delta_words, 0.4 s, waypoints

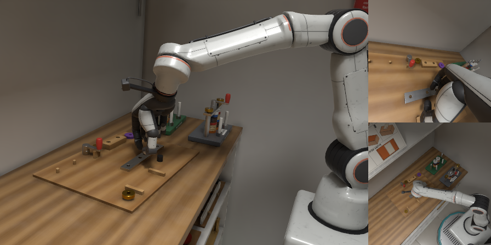R -83 375 833, 3 99 -14, -42 13 90, 20, tips 24 38 155, 24 96 156, 9 62 105, -14 57 94, -30 56 85. Base. Camera 1276, 3 31 95, 100 -9 0

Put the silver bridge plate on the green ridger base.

R left 4 down 4 away 9 tipaway 5 ccw 27 tipleft 3 close 1t500500500i500500501m500500500r500500500l500500500 B500500500
